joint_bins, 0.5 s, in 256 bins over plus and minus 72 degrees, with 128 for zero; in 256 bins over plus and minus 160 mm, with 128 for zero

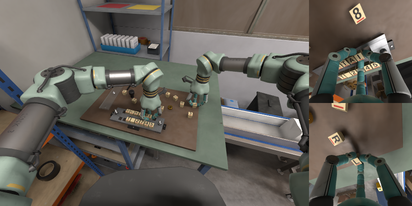R joints 100 36 -115 79 -104 87 -91, 580 -261 942, 0 -1 -100, 27 -96 0, 14, tips 0 -20 146, 5 3 146, -16 10 147. L joints 90 10 -96 89 -123 104 -64, 496 -8 946, 1 3 -100, -35 -94 -3, 21, tips 0 14 147, 18 -9 148, -18 -9 148. Torso joints 390. Base. Head -3 45. Camera 109 -6 1427, 70 -4 -71, -6 -100 0

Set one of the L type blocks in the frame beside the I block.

134 128 130 134 128 133 142 0 128 128 128 128 128 128 128 128 128 133 130 131 127 130 132 136 64 128 136 128 131 126 128 125 126 128 128 128 128 128 128 128
